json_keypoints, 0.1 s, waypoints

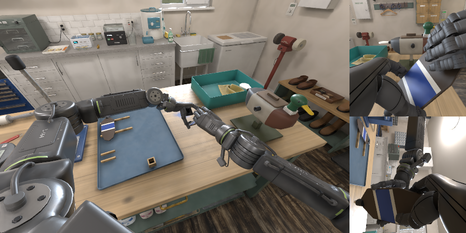R 519 120 1112, 80 37 -48, -14 89 44, 25, tips 13 21 105, 17 58 105, 3 59 105, -10 59 102, -23 61 92. L 548 155 1060, -14 -66 -74, -90 40 -19, 68, tips 13 0 105, 20 -80 106, 6 -81 105, -8 -35 48, -18 -34 43. Base. Head 27 42. Camera 129 39 1477, 66 33 -68, 45 -89 0
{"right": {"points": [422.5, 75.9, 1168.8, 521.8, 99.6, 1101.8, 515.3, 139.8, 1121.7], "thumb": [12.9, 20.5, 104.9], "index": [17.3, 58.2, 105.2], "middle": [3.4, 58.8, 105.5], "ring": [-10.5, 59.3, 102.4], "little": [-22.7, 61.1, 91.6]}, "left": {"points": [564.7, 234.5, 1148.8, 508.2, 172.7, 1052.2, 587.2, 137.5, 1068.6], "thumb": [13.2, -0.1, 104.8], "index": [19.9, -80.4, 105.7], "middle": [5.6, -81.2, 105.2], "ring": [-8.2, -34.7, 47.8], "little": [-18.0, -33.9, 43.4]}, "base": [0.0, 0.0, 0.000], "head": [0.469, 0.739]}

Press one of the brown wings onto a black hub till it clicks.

{"right": {"points": [423.3, 75.8, 1168.1, 522.6, 99.4, 1101.0, 516.2, 139.7, 1121.0], "thumb": [13.0, 20.2, 105.0], "index": [17.2, 58.4, 105.2], "middle": [3.4, 58.9, 105.5], "little": [-22.6, 60.9, 91.6]}, "left": {"points": [564.5, 234.3, 1149.1, 514.9, 170.4, 1053.2, 580.7, 140.9, 1066.9], "thumb": [14.7, -29.0, 102.8], "index": [19.0, -65.5, 106.7], "middle": [5.4, -65.7, 104.2], "ring": [-8.2, -34.8, 47.6], "little": [-17.7, -34.0, 43.4]}, "base": [-0.4, 0.1, 0.001], "head": [0.462, 0.739]}
